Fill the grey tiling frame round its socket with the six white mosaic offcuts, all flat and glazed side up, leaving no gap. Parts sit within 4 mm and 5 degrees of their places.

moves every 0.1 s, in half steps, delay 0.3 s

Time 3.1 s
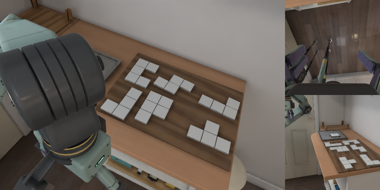C551 R478598281500600500584500445120e427580341

hold
B503498500
B509492500
B518484500
B528476500
B536469500
B542465500
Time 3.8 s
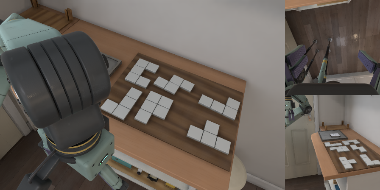C551 R479597281500600500584500445120e429580342

B546461499
B546460499
B545461500
B543463500
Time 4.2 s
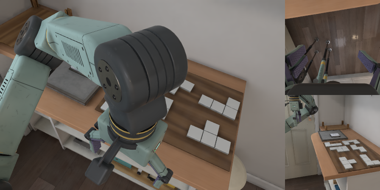C551 R500598287500600500584500445120e446580347

B539467500
B533472500
B525479500
B517486500
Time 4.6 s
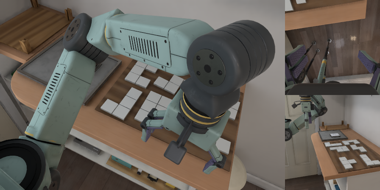C551 R524598294500600500584500445120e471580354

hold
hold
hold
hold
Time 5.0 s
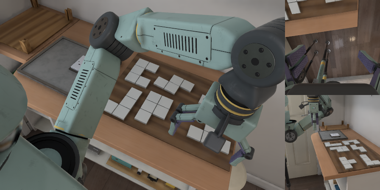C551 R537598298500600500584500445120e485580358

hold
hold
hold
R495518507500500500493
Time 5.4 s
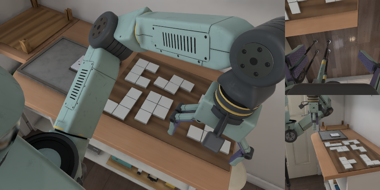C551 R536598297500600500584500445120e485580358

R487538516500498500500
R475564531e461540534
R465584544500498500500e426538540
R456594556500496500500e401536538
R449592564e386536532
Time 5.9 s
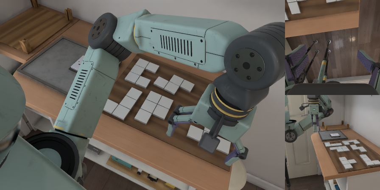C551 R535600298500600500584500445117e483582360

R442586570500496500500e372532520
R441580573e370532509
R437574578499496502500e366530496
R436568580499496502500e367526484
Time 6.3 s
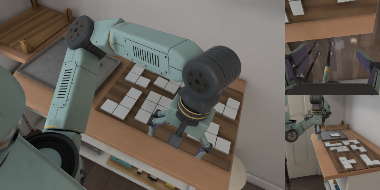C551 R528618308500600500585500447113e465591368

R433560583500496500500e367526471
R431556587502496501500e372520460
R430550591502496501500e383526454
R427546592502496501500e389516443
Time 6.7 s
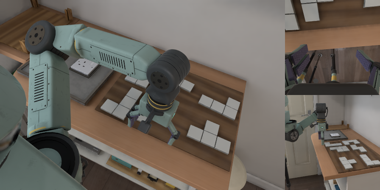C551 R515634324500600499586500449113e436597368

R428540590502496501500e404520445
R432534585502496501500e426528453
R448524566e450532469
R465516546502498501500e468502472
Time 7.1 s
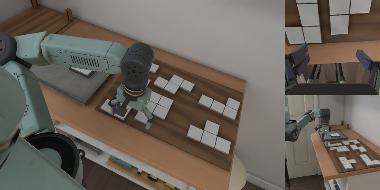C551 R501646342500600499587499452113e411603359

R482510525e485480479
R494508509e494476487
Re500486496
hold
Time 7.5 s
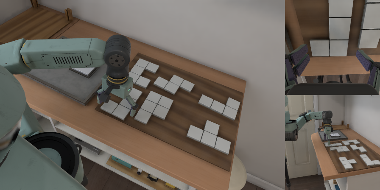C551 R487653359500600499588499453113e399608351

hold
R501506498
R501510498500500500493
R500512500
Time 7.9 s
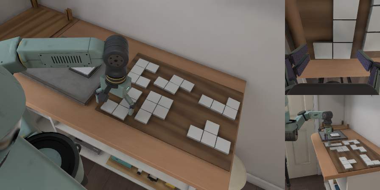C551 R487654360500600500589500454113e398605349

R502510501
hold
R500504500
hold
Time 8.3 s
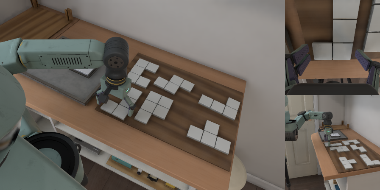C551 R487656359500600500589500454107e398605349

R500500500500500500483
hold
R500500500
hold
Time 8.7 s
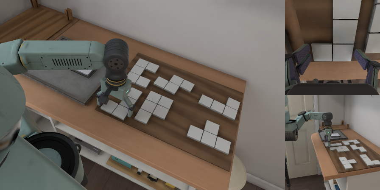C551 R487657360500600500589500454106e398606349

hold
hold
hold
hold
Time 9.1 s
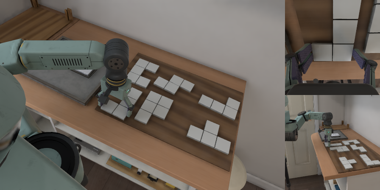C551 R487657360500600500589500454098e398606349

R500492500
R499482502500498500500
R497472512500490500500
R494468526500478500500
R488470547500462500500
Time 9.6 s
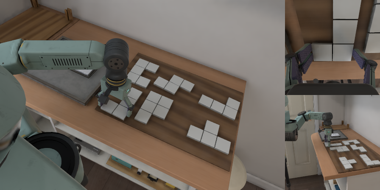C551 R487656359500600500589500454098e398606349

R483472564500448500500
R481476574500440500500
R481482576503434499500
R480488578503434499500e507470492
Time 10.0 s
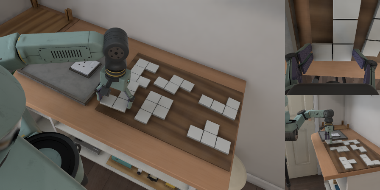C551 R486650365500600500595500468098e398602348

R480494578502436501500e510474497
R479498580502434501500
R482500579502436501500
R482500579502434501500
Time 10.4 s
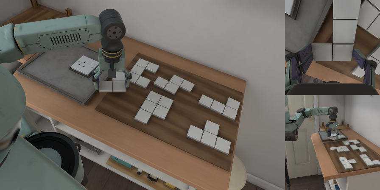C551 R482647381500600499599500514098e399597347

R482504577502436501500
R481510576502436501500
R481514570503442499500
R486514552504456500500
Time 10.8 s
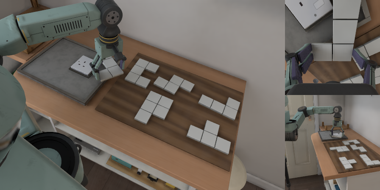C551 R478647397500600499582501558098e403594349

R492512538504468501500
R497510518502484501500
R500508504
hold
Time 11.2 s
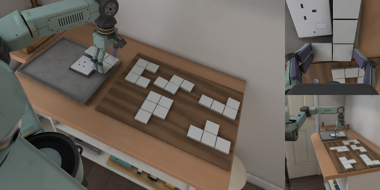C551 R474649412500600499551500586098e406594352

hold
hold
R500500500
hold
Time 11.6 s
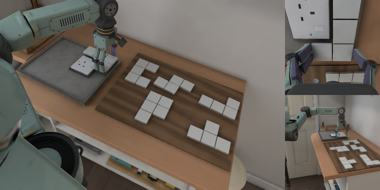C551 R473651414500600500545500590098e407594353

R497504501
R500506500
R500508500
R500508500
R500508500
R500510500
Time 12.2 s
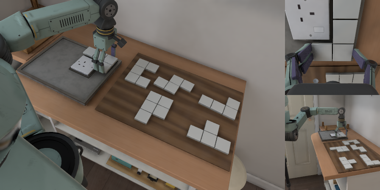C551 R473652414500600500545500589098e407595353

R500508500
R500504500
hold
hold
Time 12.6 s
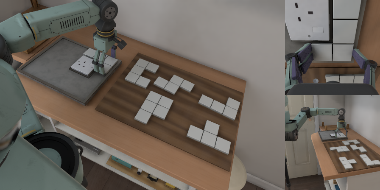C551 R473654414500600500545500589098e407596353

R500500500500502500510
R500500500500502500507
hold
hold
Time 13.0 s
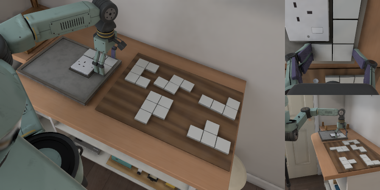C551 R473655414500600500545500589098e407596353

R500496500
R500486500
R509476493500494500460
R527470481500488500460e509494504
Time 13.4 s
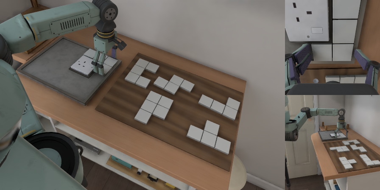C551 R473655414500600500546500589105e407596353

R553470463500476500460e517498511
R582472444500464500500e529486514
R600480432500454500500e541490523
R609488425500452500500e548496530
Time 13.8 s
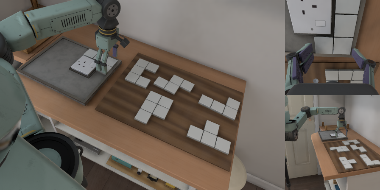C551 R477650411500600500540500592092e407594353

R613496422498450499500e558498534
R615498421498448499500e567504537
R613500422500448500500e573498533
R613502422500448500500e583506535
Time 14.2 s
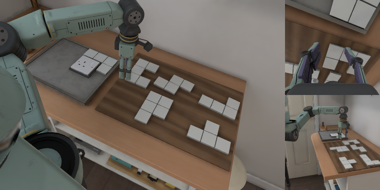C551 R498646397500600500509500600063e415593357

R612500424498448499500e589502531
R612500424499450497500e595504527
R613500422501450498500e603506523
R613500420500448500500
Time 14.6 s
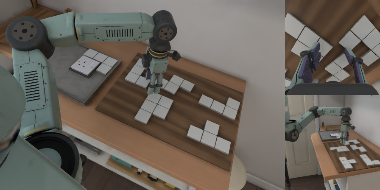C551 R519646383499600501476499597063e431593364

R612502424498448499500e613504508
R613504422499448497500e615510503
R612510424501450498500e615506492
R609512427501452498500
